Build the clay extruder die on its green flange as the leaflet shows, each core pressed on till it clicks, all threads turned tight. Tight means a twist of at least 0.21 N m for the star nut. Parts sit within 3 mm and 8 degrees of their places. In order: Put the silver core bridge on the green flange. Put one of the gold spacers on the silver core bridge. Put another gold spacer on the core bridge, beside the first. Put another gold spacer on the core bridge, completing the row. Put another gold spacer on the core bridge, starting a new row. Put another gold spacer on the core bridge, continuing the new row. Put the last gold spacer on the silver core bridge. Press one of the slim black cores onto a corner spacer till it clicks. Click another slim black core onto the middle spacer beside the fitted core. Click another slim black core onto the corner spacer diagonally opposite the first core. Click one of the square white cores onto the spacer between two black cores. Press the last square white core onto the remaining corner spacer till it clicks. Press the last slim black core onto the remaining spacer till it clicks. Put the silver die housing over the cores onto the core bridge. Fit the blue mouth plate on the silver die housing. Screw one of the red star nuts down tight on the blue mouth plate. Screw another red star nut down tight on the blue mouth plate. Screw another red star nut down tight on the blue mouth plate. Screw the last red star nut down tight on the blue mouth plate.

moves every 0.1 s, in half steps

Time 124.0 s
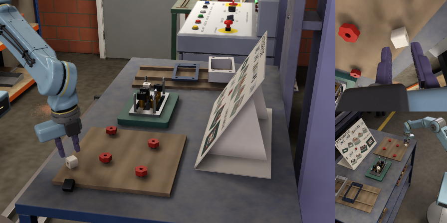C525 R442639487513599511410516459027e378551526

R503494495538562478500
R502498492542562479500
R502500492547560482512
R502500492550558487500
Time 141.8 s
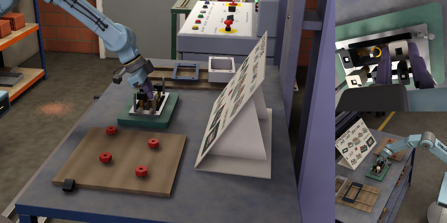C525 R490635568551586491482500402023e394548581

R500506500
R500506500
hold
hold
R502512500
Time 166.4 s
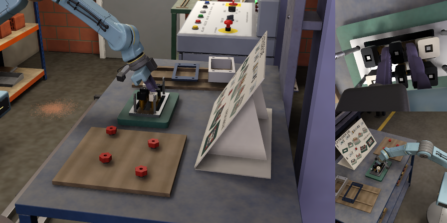C525 R492635576551586491482500402021e395553598

R500460502
R500454500
R500458500
R500474500
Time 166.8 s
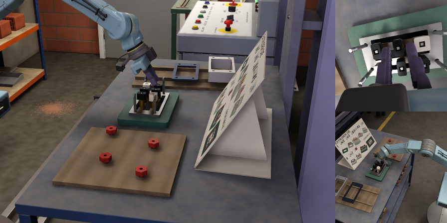C525 R492626576551585491482500402021e393549598

R500490500
hold
hold
B500501500
B500505500
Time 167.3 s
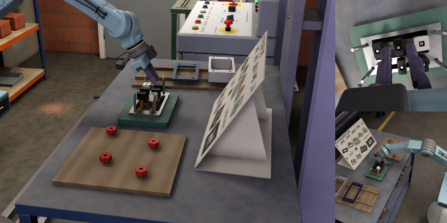C525 R492625577551585491482500402021e392549598

B500514500
B500524500
B500533500
B500541500
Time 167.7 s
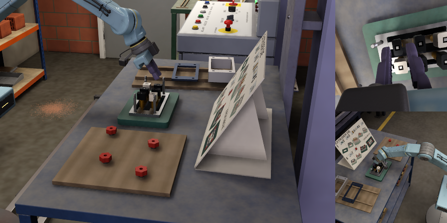C525 R494625588551585491482500402021e394549607

B500548500
B500555500
B500560499
B500564499
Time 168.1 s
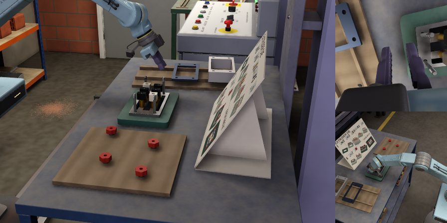C525 R498625612551585491482500402021e398549630

B500565500
B500566500
B500565500
B500563500
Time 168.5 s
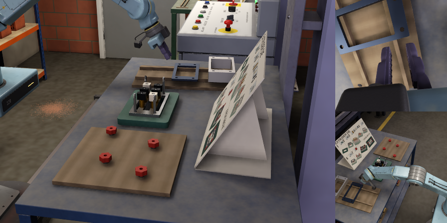C525 R503625640551585491482500402021e403549659

B500560500
B500555499
B500548499
B500542500
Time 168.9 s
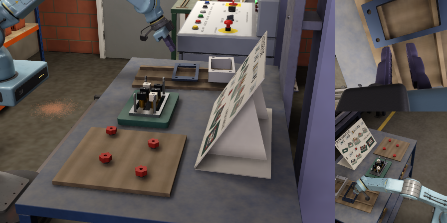C525 R507625663551585491482500402021e407549682

B500534500
B500524500
B500514500
hold
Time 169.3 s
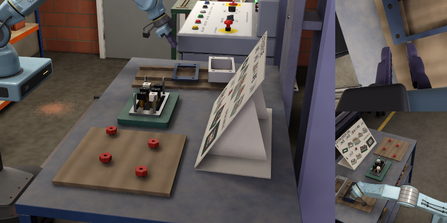C525 R509625672551585491482500402021e409549694

hold
R502500499502502499521 B500500500
R511500498509516496500
R519500496520532492500
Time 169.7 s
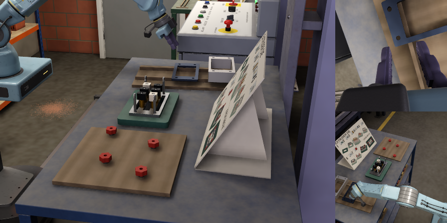C525 R510625671552585491474505404041e410549694

R532502493534550485500
R542502487544566479500
R546502488550572479500
R548500489554572478500
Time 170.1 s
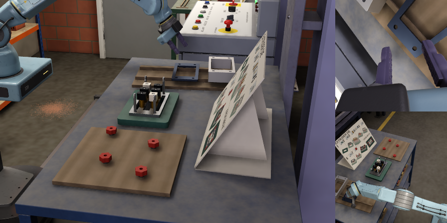C525 R519625669560579491436541434042e414556695

R548500487556570478500
R548500487558570479500
R548500487561568477500
R548500489561566477500
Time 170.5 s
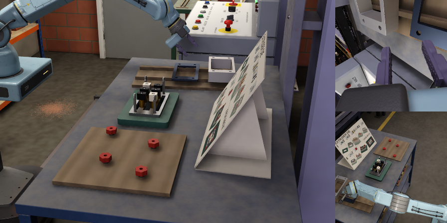C525 R530626666569572491427569497042e419565696

R546500486565564478500
R546500486567562479500
R547500484567560479500
R548502487567558477500
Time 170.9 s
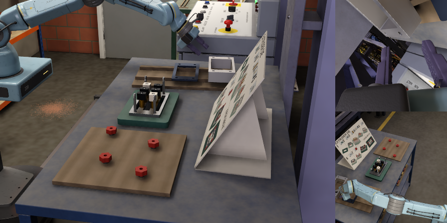C525 R540626663576564491453564561042e424575694

R546502488567554479500
R544504488566550481500
R542506487564546480500
R538508486562542482500e517558473
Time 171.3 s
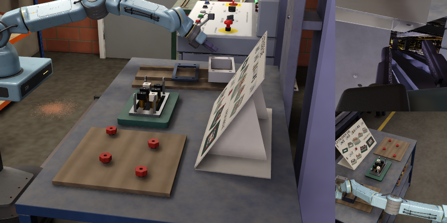C525 R549627661582556491491528596042e428587688

R533510489555536484500
R528520494542528487500
R520518494529518490500
R509510498514508495500
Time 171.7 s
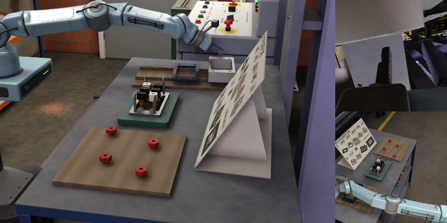C525 R554630659585552492510500599042e431597683

hold
R500500500
hold
hold
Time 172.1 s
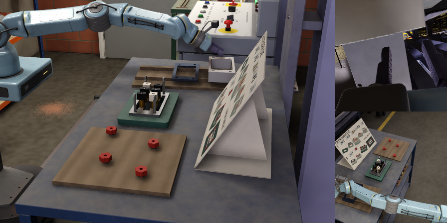C525 R554630659585551491510500599042e431598682

hold
R499518506
R500536510500500502493
R500544508
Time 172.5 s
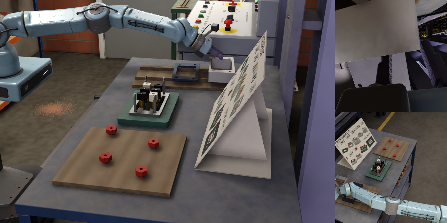C525 R554635661585552491510500599035e431600683

R500540500
R500526502
R501510504
hold
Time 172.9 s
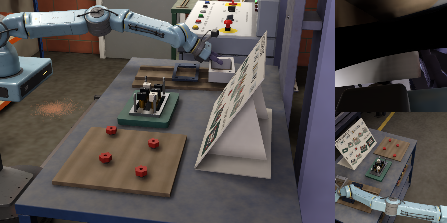C525 R554640661585552491510500599035e432603683

hold
R500500500500500500465
hold
hold
hold
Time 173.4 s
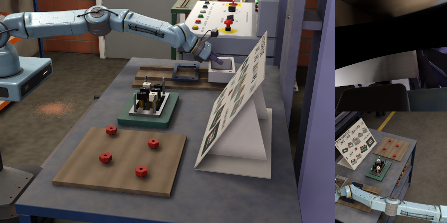C525 R554640661585552491510500599027e431603683

hold
hold
hold
R500498500
R500494500
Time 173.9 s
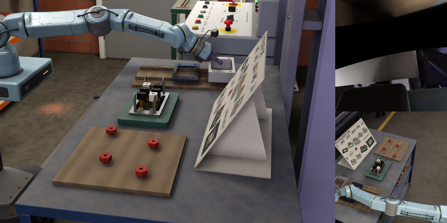C525 R554640661585552491510500599027e431603683

R496482501
R491468502
R489456502
R489456502
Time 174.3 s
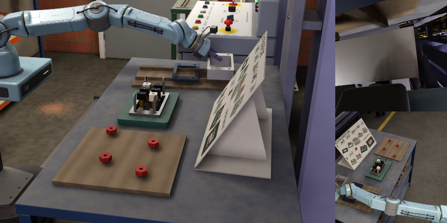C525 R553635661585552492511498599027e431597685

R494472501
hold
hold
R498496500
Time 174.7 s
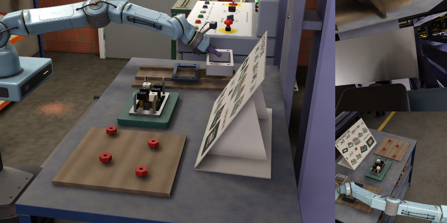C525 R552632661585552492510498599027e430595686

R498494501494498499500
hold
hold
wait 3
R499494498
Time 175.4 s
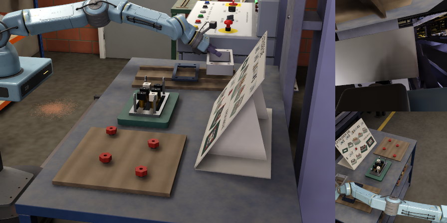C525 R552632662585552492510499600027e430594687

hold
hold
hold
R484494500
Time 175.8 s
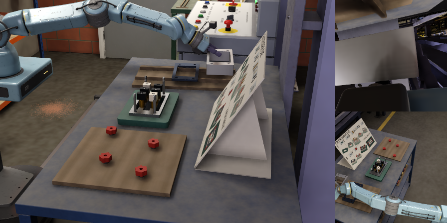C525 R552632661585552492510499600027e430594686

R467494502496498499500e485448536
R449494507496496499500e480434542
R441500507496496501500e475436545
R428500508496496501500e472438551
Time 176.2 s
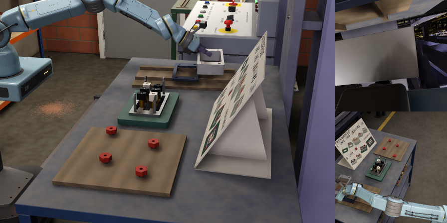C525 R541632662585552494507500600027e426582694

R418498509496494501500e469442554
R410498508496494499500e464448557
R400498505496492499500e462454559
R396496506496492499500e461460554
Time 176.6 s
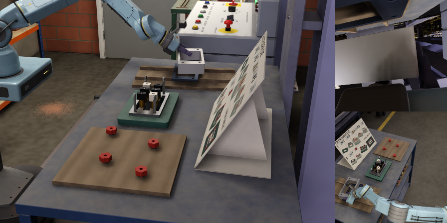C525 R521632665585552499501500600027e418570707

R398496507498492500500e462464547
R399498509498492500500e462466540
R398498507496494499500e463466534
R402500508496494499500e466470529
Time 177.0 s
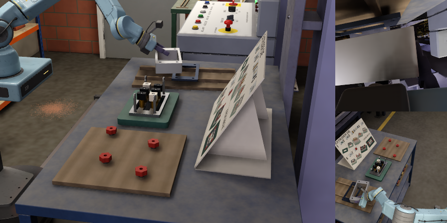C525 R498632667585552503496501600027e409561715

R414502507498494500500e475478521
R433514505498494500500e486494515
R461526501e501516513
R486532499e510526509
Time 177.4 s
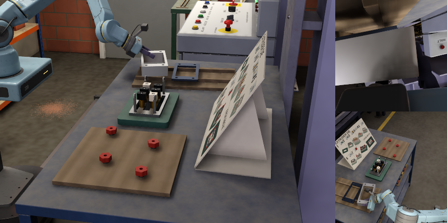C525 R486636668585552506493500600027e406559719

R496528499e513528507
R498514500e509522504
R498504500e503510505
Re502506500
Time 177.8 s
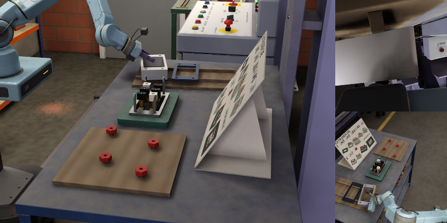C525 R486639668585552505493502600027e408563720

hold
hold
R500502500504500501510
R500502500504500501505
R500500498
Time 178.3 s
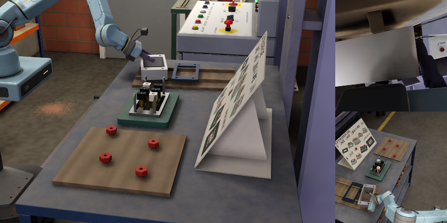C525 R486639668585552506493500600032e408562719

R500494498
R500474498
R499456498498498501500
R496448491483488510500e474454488
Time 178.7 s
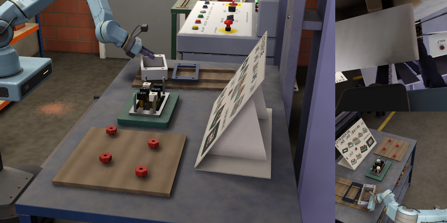C525 R486634667585553506492501600032e406558718

R496450483466478521500
R493466476456466531500
R491488469450458538500
R489502467450454538500
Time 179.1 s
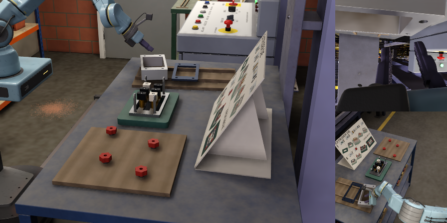C525 R485627662570571506466526591032e402549712

R489504469454450539492e512500474
R489506469460444540500e520510474
R489510469464442541500
R487512468468438542500
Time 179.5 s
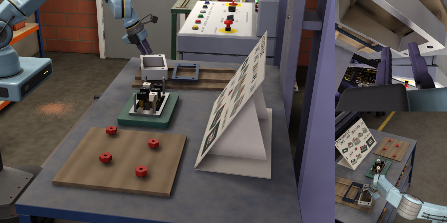C525 R482628656544590504426534558024e406550706

R487512468472438543500
R487512466478436542500
R486512470485438540500
R489508475490448533500
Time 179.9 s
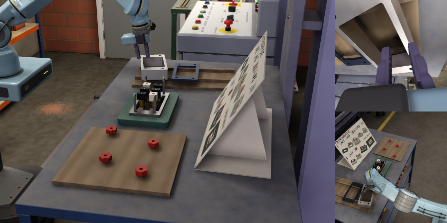C525 R479631649513599501401512511024e412553696

R494506482494462525500
R496504489496478516500
hold
hold
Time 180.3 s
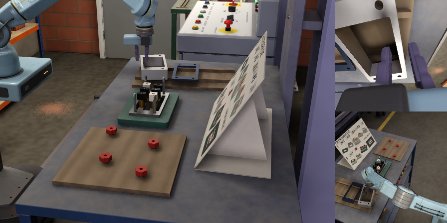C525 R479632646500600500400500492024e415556692

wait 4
R500502500
hold
hold
hold
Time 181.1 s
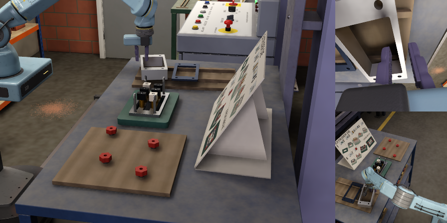C525 R479632646500600500400500492024e415556692

R494520501500500500493
R491542502e507516512
R493552503e512524511
R498546500e513522505
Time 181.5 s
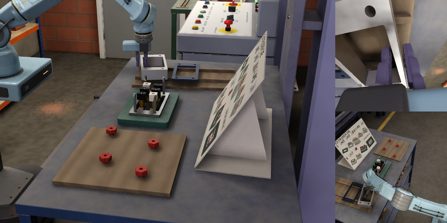C525 R477639647500600500400500492017e416559693

R497528497
R496510499
hold
hold
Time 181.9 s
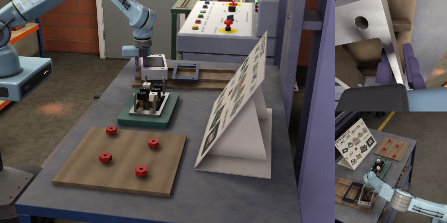C525 R477643646500600500400500492017e417560694

R500500500500500500483
hold
hold
hold
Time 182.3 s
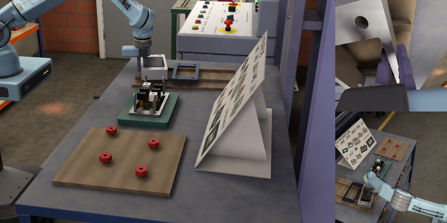C525 R477643646500600500400500492009e417560694

hold
hold
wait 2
R500496500
R500480500
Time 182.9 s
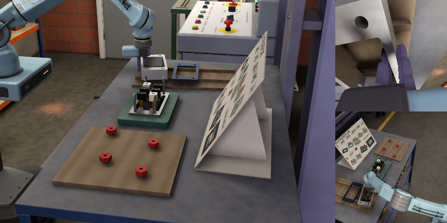C525 R477643646500600500400500492009e417560694

R499460498
R500436492500502498500
R499420477
R500428447503506497500
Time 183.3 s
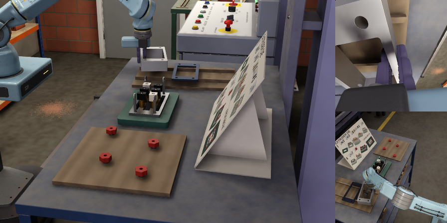C525 R476632644499600499400499493009e414555692

R499446416503508497500
R498468395500510498500
R497478390500512498500e515516428
R497484388500512498500
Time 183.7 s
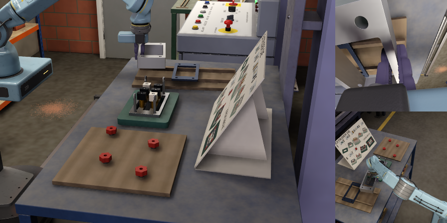C525 R476624623499600500400499501009e416556677

R498484387500512498500
R497484388501510496500
R497484388501510496500
R497484388500512498500
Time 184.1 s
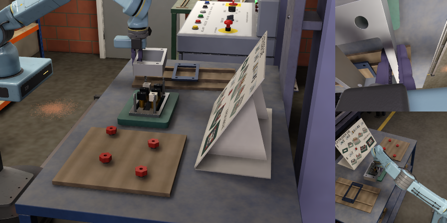C525 R475622599499600500400499509009e418562657

R497486388500512498500
R497492399500510498500
R498498413499508496500
R501508443499504496500
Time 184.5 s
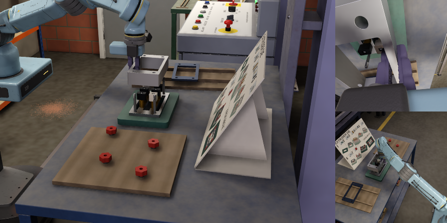C525 R474621577499600500401499517009e417572635

R500514467500502498500
R501510486
hold
R501494502501500496500
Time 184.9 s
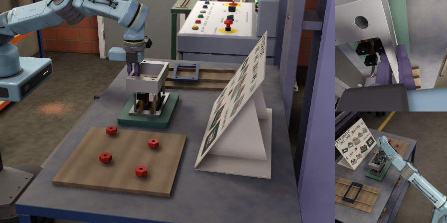C525 R474623572499600500402499518009e416577629

hold
R500496500501500496500
hold
hold
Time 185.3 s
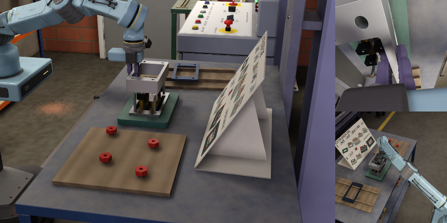C525 R474624572500600500402500518009e416577630

hold
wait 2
R502492500
hold
hold
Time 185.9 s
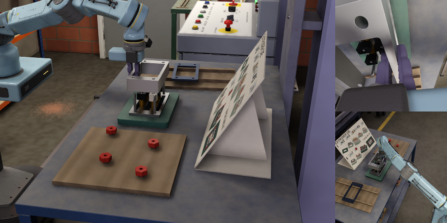C525 R474623572500600500402500518009e416577630

hold
R502506500499500498500
R502516500
R503522503
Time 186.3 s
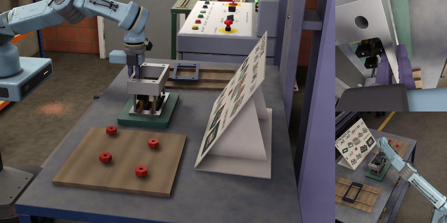C525 R475626572500600499402500518009e416577631

R502520500
R500520500
R500518500
R500508500
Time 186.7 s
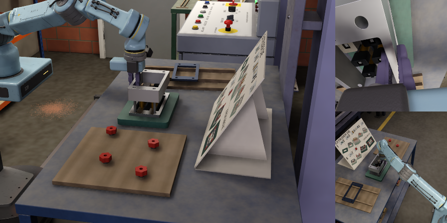C525 R475632572500600499402500518009e418579632

R500498500
hold
hold
hold
R500508500
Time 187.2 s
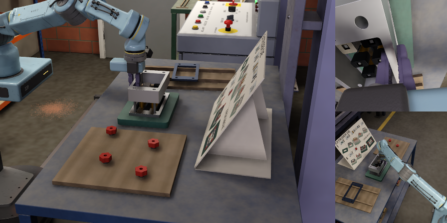C525 R475632572500600499402500518009e418579632

R500524500
R500534500
R500530500501500496500e512514509
R500524500e511512507
